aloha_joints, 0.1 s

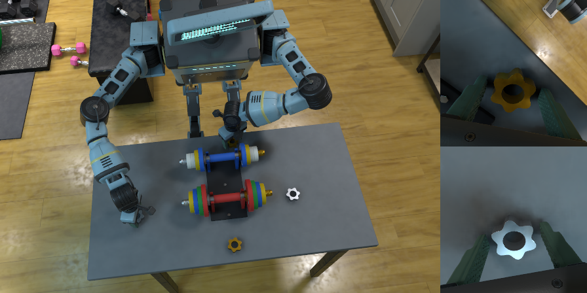R joints 126 37 -116 63 -75 73 -56, 637 -348 816, 0 -1 -100, 98 -20 0, 66. L joints 134 18 -117 125 -92 64 -45, 354 53 815, 1 0 -100, -51 86 0, 66. Torso joints 360. Base. Camera 1122 -49 2151, -49 3 -87, 11 99 -2
[2.346, 0.311, -2.035, 2.180, -1.603, 1.125, -0.780, 0.60, 2.207, 0.653, -2.022, 1.103, -1.316, 1.274, -0.979, 0.60, 0.360, 0.000, 0.000, 0.000]

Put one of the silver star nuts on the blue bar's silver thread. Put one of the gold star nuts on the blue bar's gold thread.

[2.342, 0.310, -2.038, 2.179, -1.610, 1.123, -0.778, 0.60, 2.204, 0.652, -2.022, 1.104, -1.318, 1.270, -0.978, 0.60, 0.360, 0.000, 0.000, 0.000]
